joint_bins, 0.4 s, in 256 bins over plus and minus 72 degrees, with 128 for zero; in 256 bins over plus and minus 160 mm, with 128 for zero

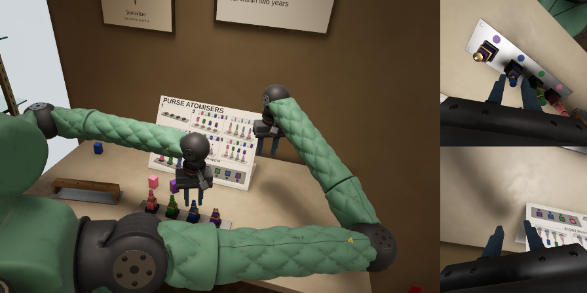R joints -25 82 46 114 92 -112 20, 529 -665 1032, 0 0 -100, 0 100 0, 40. L joints 93 -14 -87 103 -87 91 -63, 394 -393 942, 0 0 -100, 1 100 0, 31. Torso joints 565. Base. Camera -342 -317 1638, 82 -17 -54, -16 -99 6

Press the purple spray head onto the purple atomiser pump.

128 128 128 128 128 128 128 93 130 128 131 128 130 130 128 74 128 128 128 128
